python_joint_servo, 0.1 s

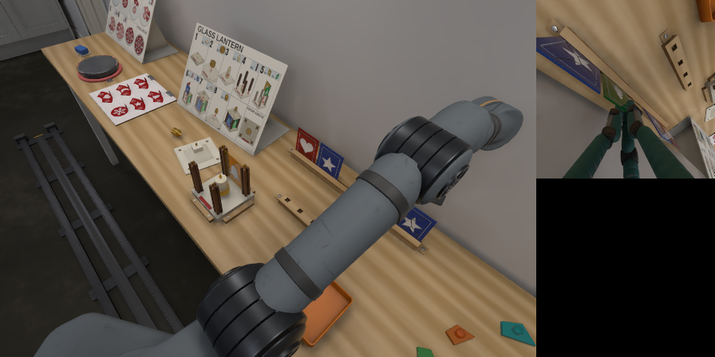R joints 41 -2 59 51 -3 87 -127, 622 -328 903, 20 30 -93, -82 57 0, 8. Torso joints 730. Base. Camera 81 -139 1490, 64 14 -76, 24 -97 2
arm.servo_j([0.719, -0.034, 1.029, 0.893, -0.055, 1.518, -2.222])
arm.gripper.move(0.008)
torso.move(0.730)
base.move(0.000, 0.000, 0.000)

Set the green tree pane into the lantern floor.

arm.servo_j([0.724, -0.037, 1.004, 0.876, -0.078, 1.567, -2.226])
arm.gripper.move(0.000)
